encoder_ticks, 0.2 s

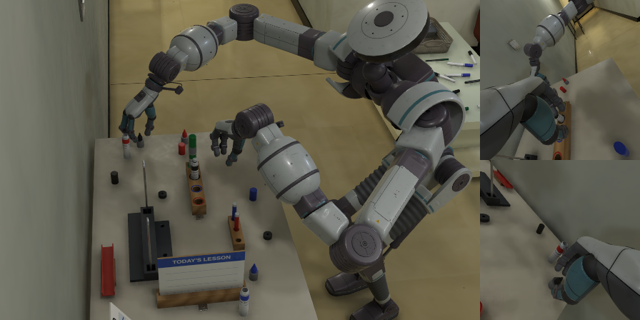R joints 122 66 -87 99 -108 56 -152, 828 -386 56, 1 0 -100, 99 17 1, 33, tips 21 31 153, 34 85 155, 9 85 155. L joints 103 33 -51 116 81 -78 -10, 657 -42 160, 14 -7 -99, -14 99 -9, 31, tips 21 -32 153, 34 -84 154, 9 -84 154. Torso joints 288. Base. Camera 1307 1384 1384, -35 -70 -62, -91 41 4
3433,2799,1060,3170,815,2681,319,33,21,31,153,34,85,155,9,85,155,3215,2424,1463,3364,2975,1163,1932,31,21,-32,153,34,-84,154,9,-84,154,288,0,0,2048

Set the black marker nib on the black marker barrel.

3416,2800,1057,3170,802,2663,325,33,21,32,153,34,84,155,9,84,155,3193,2429,1475,3364,2991,1197,1818,32,21,-32,153,34,-84,154,9,-84,154,288,0,0,2048
